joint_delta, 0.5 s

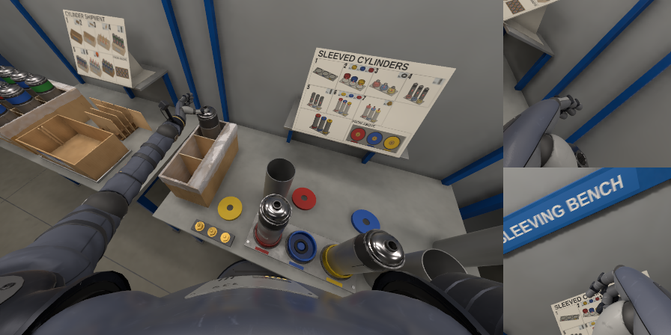R joints 109 82 -59 113 81 -76 99, 497 -362 1472, 62 61 -50, 71 -71 0, 38, tips 15 10 125, 15 83 125, 6 44 74, -10 40 66, -22 39 60. L joints 42 29 -38 61 22 -2 107, 787 229 1060, 64 -76 -11, -77 -64 0, 96, tips 15 25 115, 21 -118 117, 4 -119 118, -13 -120 113, -28 -116 93. Torso joints 804. Base. Head 0 55. Camera 122 0 1505, 57 0 -82, 0 -100 0

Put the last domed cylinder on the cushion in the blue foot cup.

R500500500500500500500501t500500500i500499500m500500500r500500499l500500500 L516437470345496613487500t499499501i500500500m500500500l500500500 B500500500
